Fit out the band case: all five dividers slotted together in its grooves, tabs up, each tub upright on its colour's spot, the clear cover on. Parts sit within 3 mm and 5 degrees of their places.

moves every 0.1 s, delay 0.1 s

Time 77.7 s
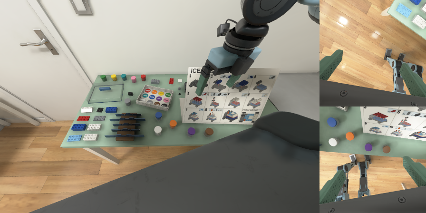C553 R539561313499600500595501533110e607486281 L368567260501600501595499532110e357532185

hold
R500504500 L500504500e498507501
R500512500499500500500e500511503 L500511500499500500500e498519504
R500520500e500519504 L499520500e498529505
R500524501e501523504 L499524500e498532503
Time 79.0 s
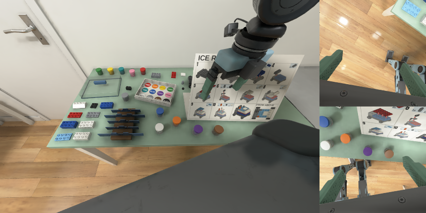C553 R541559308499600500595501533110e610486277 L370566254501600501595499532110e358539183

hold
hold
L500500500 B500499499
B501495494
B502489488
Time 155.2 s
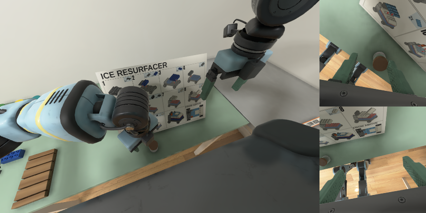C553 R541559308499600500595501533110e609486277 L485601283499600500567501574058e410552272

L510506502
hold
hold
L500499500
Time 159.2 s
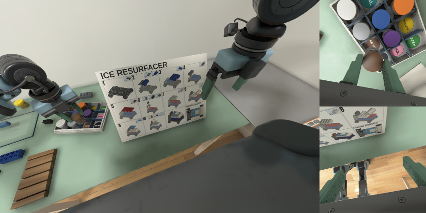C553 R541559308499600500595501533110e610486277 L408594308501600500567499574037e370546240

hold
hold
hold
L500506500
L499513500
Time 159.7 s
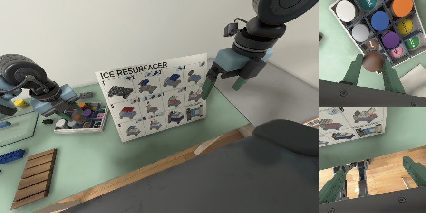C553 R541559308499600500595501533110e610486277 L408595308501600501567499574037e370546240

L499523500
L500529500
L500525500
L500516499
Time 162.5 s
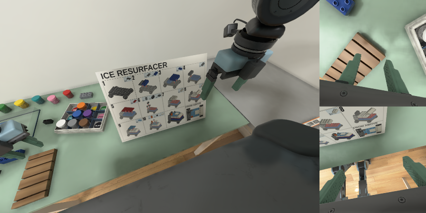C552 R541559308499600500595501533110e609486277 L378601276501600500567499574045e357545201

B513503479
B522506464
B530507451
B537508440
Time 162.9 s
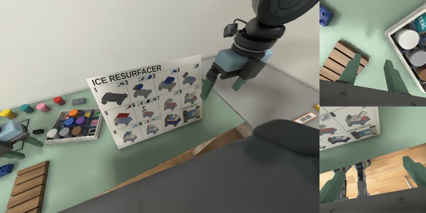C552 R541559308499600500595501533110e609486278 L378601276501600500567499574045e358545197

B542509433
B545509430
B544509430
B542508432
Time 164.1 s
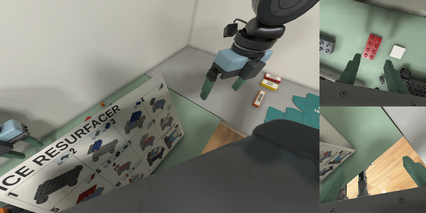C552 R541559308499600500595501533110e610486277 L378601276501600500567499574045e357545202

hold
hold
hold
hold
L497500493500500500513
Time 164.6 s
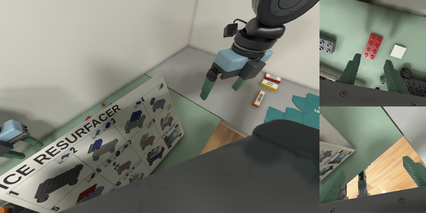C553 R541559308499600500595501533110e610486277 L378601276501600500567499574045e357545201

L493500485
L486500473501500501500
L479500463502501502500
L472500460503501503500
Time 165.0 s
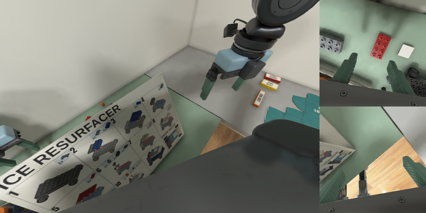C553 R541559308499600500595501533110e610486277 L372601265499600501568499574058e357543188

L468501462503500503500
L464501465502500503500
L460501469502501503500
L458502475502501503500
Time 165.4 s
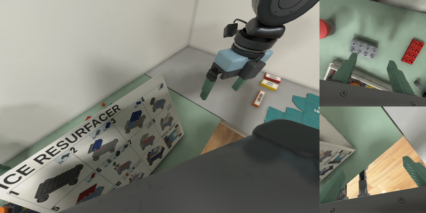C553 R541559308499600500595501533110e610486277 L356602250495600506568499573058e361538169

L459503479502500503500
L469502486501500502500
L480501491
L490500497501500501500
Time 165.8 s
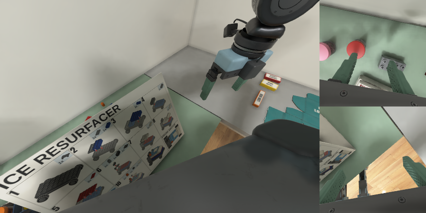C552 R541559308499600500595501533110e610486277 L343603243492599508568500573058e363536164

hold
hold
L498501497
L494504494e501503497
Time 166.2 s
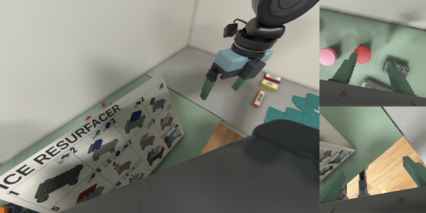C553 R541559308499600500595501533110e610486277 L341603242491599509569500573058e363536163

L491509491499500500500
L491513490
L495513493
L498510498500500500475
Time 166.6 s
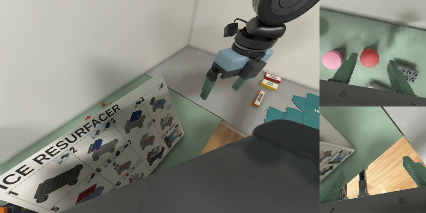C553 R541559308499600500595501533110e610486277 L338607239491599508568500573058e364536161

L500505500
L500502500
hold
hold
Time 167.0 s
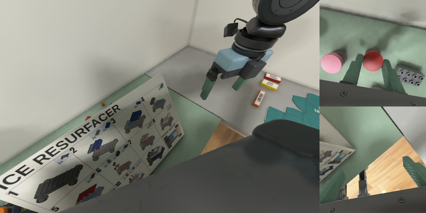C553 R541559308499600500595501533110e610486277 L338609239491599508568500573037e364536162

hold
L500499500500500500495
L500492500
L501482500
L504468499500497500500
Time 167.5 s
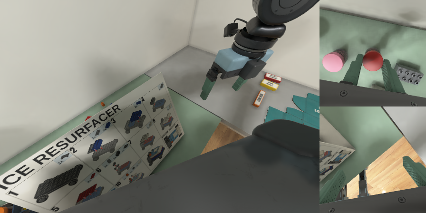C553 R541559308499600500595501533110e610486277 L338605239491599508569500573037e364535161

L510459497500493500500
L527469489500485500500e508497484
L543486482500477500500e512496477
L550499479501473499500e513496479
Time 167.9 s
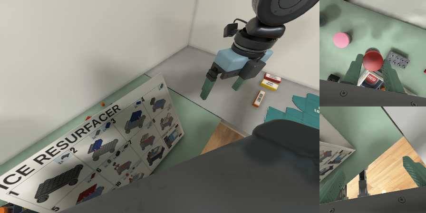C552 R541559308499600500595501533110e610486277 L349592234489599506551500586037e368534154

L550505479501474499500e513496480
L539506485501481499500
L526506490500489499500
L512503496
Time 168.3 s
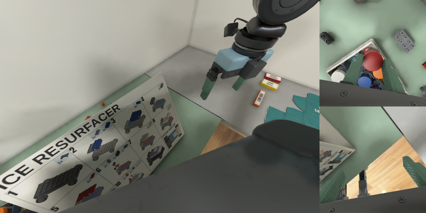C553 R541559308499600500595501533110e610486277 L366594227488599504524499597037e372532148

hold
hold
L500500500
L500501499
L500506498
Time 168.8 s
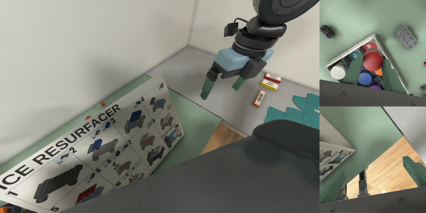C553 R541559308499600500595501533110e610486277 L367594227489599504523499597037e372532148

L500512497
L500521498
L500527499
L500524500
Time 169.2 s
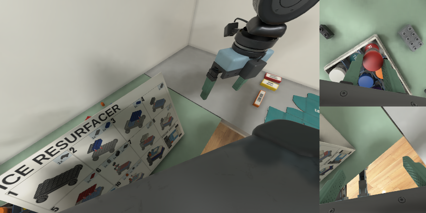C552 R541559308499600500595501533110e610486277 L367601226489599503523499597037e372531148

L500516500
L500508499
L500502499500500500510
L500499500499500500508
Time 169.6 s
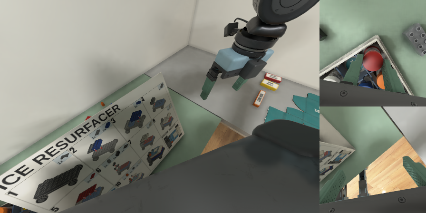C553 R541559308499600500595501533110e610486277 L367607226489599504523499597037e371531149

hold
hold
L500499500
L500493501e501504496
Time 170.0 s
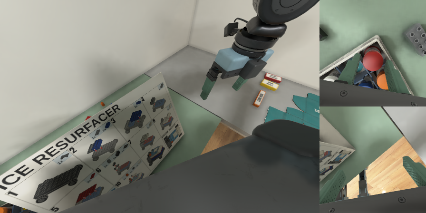C553 R541559308499600500595501533110e610486277 L367607226489599503523500597045e371531150

L501486504500498500500e500504498
L508486518500491500500
L515489534500484499513
L519493544500477499500
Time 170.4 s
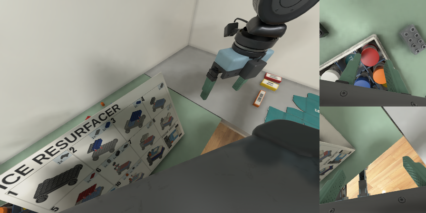C552 R541559308499600500595501533110e610486277 L369602232489599502514500599047e366534157

L523498546500472499500
L527500545501470499500
L530500542501468499500e486511559
L532500538501467499500e492510555
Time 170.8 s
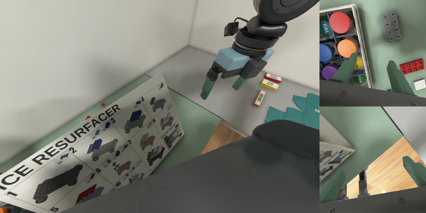C553 R541559308499600500595501533110e610485277 L380601251491600498473500596058e358541183

L533500536502467499500e497510552
L534502532502467499500e501509550
L534500530502467499500e503508545
L535500529502467499500
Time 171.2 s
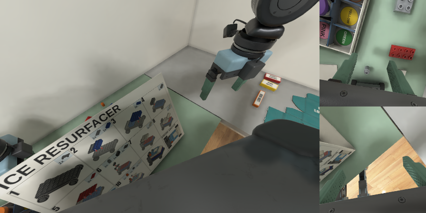C553 R541559308499600500595501533110e610486277 L395601266495600495430500571058e357546205

L535500530502467499500
L535500530502468499500
L536501531502467499500
L536501531503467500500e517505542
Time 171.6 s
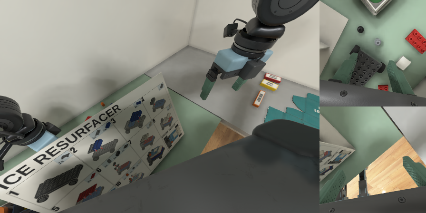C553 R541559308499600500595501533110e610486277 L411601280499600495404500529058e363550225

L538500533503467500487e520504542
L538500534502468500500e524505542
L540501535502469500500e528505543
L540503534502471500500
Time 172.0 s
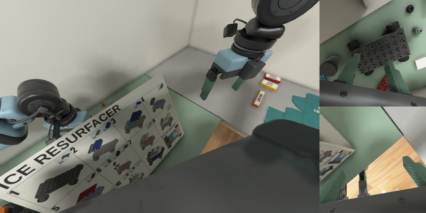C552 R541559308499600500595501533110e610486277 L430602296500600498403500475045e373552244

L538503533502475500513
L529502525502483501500
L519502516502489501500
L508501508501495500500
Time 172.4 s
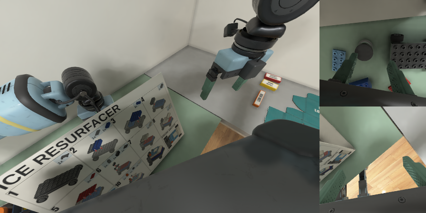C553 R541559308499600500595501533110e610486277 L443602306500600499413499450058e385554257

L502501502
hold
hold
L503505497
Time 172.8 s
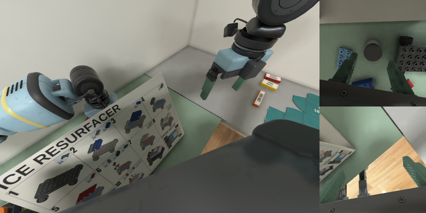C553 R541559308499600500595501533110e610486277 L444603308500600500415500448058e385554257

L505510494
L504514495
L501514498
L500509500
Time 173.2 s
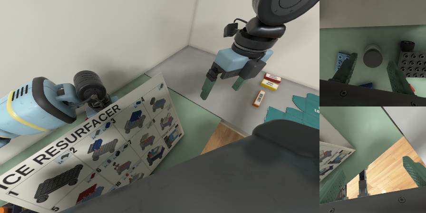C553 R541559308499600500595501533110e610486277 L445607306500600500415500448058e386557257

hold
hold
L500500500500500500475
hold
